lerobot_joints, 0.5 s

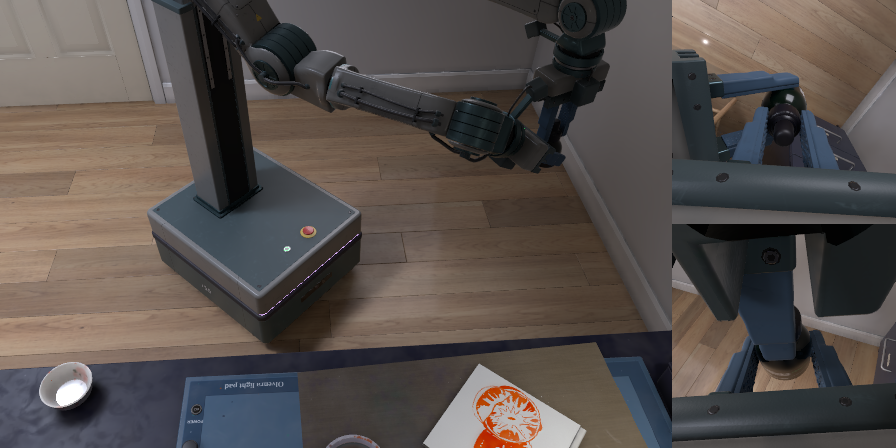R joints 45 -9 50 47 -72 -71, 792 27 155, 28 79 -54, 94 -34 -1, 44. L joints 67 -16 27 -6 -95 -7, 792 29 195, 0 -1 -100, 37 93 -1, 28. Torso joints 772. Camera 1050 -802 793, -46 52 -72, 75 66 -1
{"right_j1.pos": 45.1, "right_j2.pos": -9.0, "right_j3.pos": 49.7, "right_j4.pos": 46.6, "right_j5.pos": -71.7, "right_j6.pos": -71.0, "right_grip.pos": 40, "left_j1.pos": 66.9, "left_j2.pos": -16.4, "left_j3.pos": 27.2, "left_j4.pos": -6.1, "left_j5.pos": -94.8, "left_j6.pos": -7.1, "left_grip.pos": 25, "t1.pos": 771.7}

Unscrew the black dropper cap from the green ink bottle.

{"right_j1.pos": 41.1, "right_j2.pos": -10.5, "right_j3.pos": 56.6, "right_j4.pos": 41.5, "right_j5.pos": -68.1, "right_j6.pos": -63.9, "right_grip.pos": 31, "left_j1.pos": 67.1, "left_j2.pos": -16.4, "left_j3.pos": 27.0, "left_j4.pos": -6.2, "left_j5.pos": -94.7, "left_j6.pos": 67.4, "left_grip.pos": 0, "t1.pos": 771.7}
